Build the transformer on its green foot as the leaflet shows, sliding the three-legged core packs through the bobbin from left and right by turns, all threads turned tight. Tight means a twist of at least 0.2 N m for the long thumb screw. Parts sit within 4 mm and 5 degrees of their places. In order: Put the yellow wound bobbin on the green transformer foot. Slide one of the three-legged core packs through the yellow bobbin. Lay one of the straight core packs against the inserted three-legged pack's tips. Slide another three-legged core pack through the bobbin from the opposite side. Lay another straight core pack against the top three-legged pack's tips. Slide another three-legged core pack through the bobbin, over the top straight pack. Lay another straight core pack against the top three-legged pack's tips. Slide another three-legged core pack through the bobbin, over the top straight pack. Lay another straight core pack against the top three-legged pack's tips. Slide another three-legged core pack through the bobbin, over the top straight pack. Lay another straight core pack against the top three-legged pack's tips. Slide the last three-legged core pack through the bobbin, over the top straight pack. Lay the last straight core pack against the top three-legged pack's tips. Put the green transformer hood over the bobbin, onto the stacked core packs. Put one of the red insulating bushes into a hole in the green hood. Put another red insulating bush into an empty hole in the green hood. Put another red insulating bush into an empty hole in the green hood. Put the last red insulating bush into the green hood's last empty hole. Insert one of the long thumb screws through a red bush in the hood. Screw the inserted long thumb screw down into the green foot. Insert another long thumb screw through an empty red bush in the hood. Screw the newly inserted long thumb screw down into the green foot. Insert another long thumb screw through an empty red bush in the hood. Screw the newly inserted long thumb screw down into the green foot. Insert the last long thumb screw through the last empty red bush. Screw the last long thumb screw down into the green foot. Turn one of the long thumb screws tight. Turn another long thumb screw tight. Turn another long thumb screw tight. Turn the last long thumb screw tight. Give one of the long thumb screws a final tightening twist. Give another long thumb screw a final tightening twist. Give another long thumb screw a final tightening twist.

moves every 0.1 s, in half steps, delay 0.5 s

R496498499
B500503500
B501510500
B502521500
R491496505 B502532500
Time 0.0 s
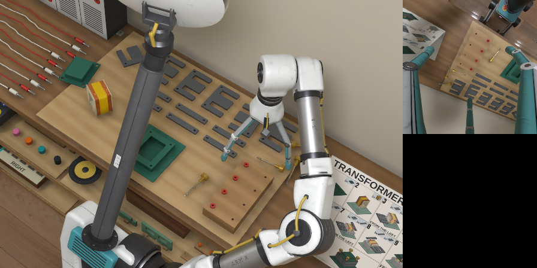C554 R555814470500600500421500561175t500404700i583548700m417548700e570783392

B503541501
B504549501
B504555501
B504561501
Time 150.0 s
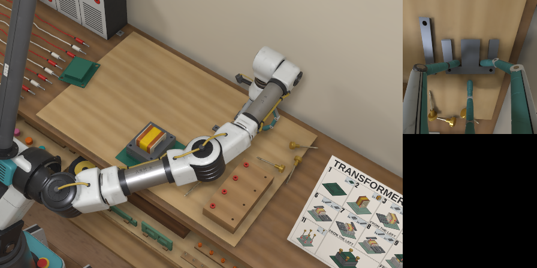C554 R567881542500600500588499548056t500466699i530517699m470518699e519823466

Rt500499500i501500500m510494500
Rt500498500m509494501
Rt500521494i475485492m521488492
Rt500542483i451472476m541477476
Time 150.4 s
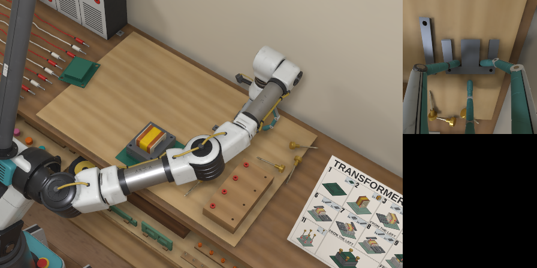C554 R567882542500600500588500548049t500470699i527516699m473516699e519823467

Rt500557472i435462458m554469460
Rt500554473
R499504498i438461460
Rt500552474
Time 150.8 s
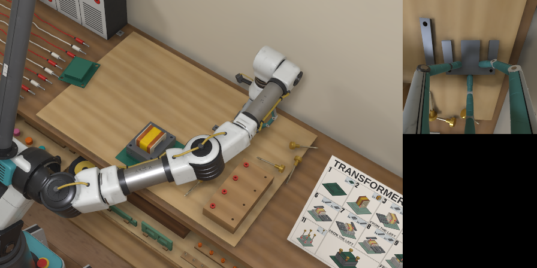C554 R567881542500600500588500548038t500472700i526515699m485509699e519823467

Rm551469462
hold
R497502497
R492492494
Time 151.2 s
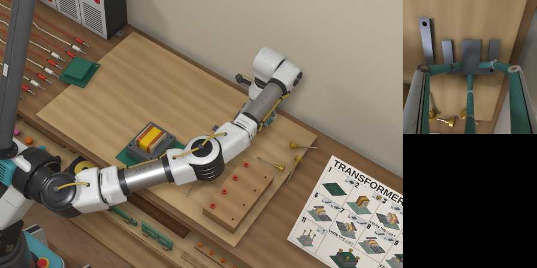C554 R567882542500600500588500548031t500476698i523515698m488508697e519824467

R483480487i439460460
R463460472
R441440454500502500500i439459459m552469462
R418440439503502501500i439460460m551470464e502480411
R403448425503504501500e504494399
R395460419503504503500e503504396
R392466418501504504500m549469465e499512401
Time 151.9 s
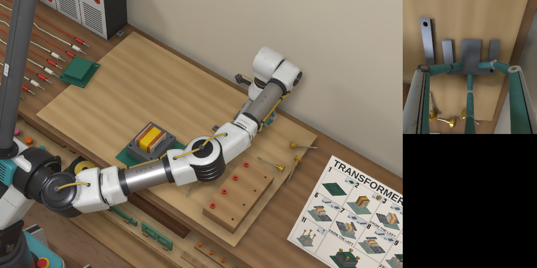C554 R566881541500600500588500548031t500476698i523515698m488508697e520823464

R394468417502504506500e494516405
R394466415502504506500e491518410
R394468415502504506500e489520415
R394470417501506504500
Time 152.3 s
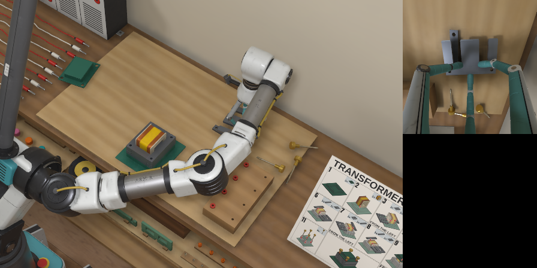C554 R553872530501600501589499547031t500476698i524514698m489508696e520820446

R394468417501506504500
R394468417501504504500
R399472424502504506500
R404476435
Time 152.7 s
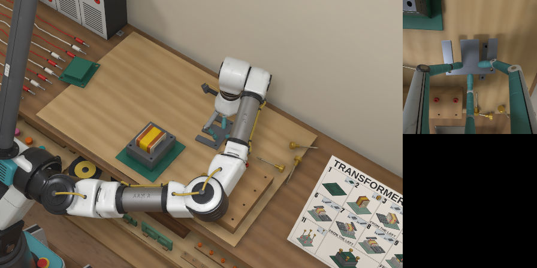C554 R535868516499600502590500544031t500475698i524514698m489507696e518823429

R425488460t501553474i438460459m548469466
R449498485
R472502499
hold
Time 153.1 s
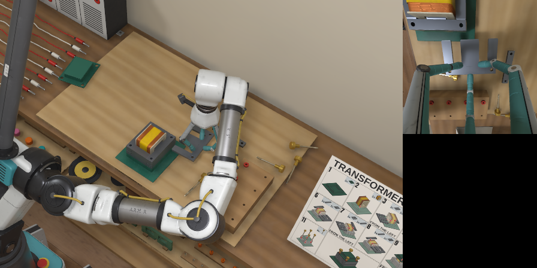C554 R517863502499600504591500542031t500475698i524514698m489507696e516827416

R494496500501502502500t501553474m547470467
R496494501
hold
R496494501501500502500
